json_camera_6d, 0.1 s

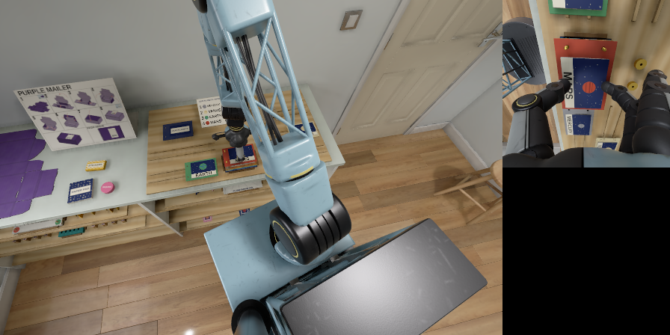R -58 -76 1014, 0 48 87, -19 -86 48, 56, tips 0 -41 176, 30 110 169, 0 38 178, -30 110 169. Camera 939, 0 -49 -87
{"arm": {"position": [-0.058, -0.076, 1.014], "rotation": [-0.982, 0.167, -0.091, -0.190, -0.859, 0.476], "gripper": 0.056, "thumb": [0.000, -0.041, 0.176], "index": [0.030, 0.110, 0.169], "middle": [0.000, 0.038, 0.178], "ring": [-0.030, 0.110, 0.169]}}

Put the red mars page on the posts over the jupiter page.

{"arm": {"position": [-0.057, -0.072, 1.020], "rotation": [-0.982, 0.167, -0.091, -0.190, -0.859, 0.476], "gripper": 0.041, "thumb": [0.000, -0.036, 0.175], "index": [0.030, 0.115, 0.165], "middle": [0.000, 0.031, 0.177], "ring": [-0.030, 0.115, 0.165]}}
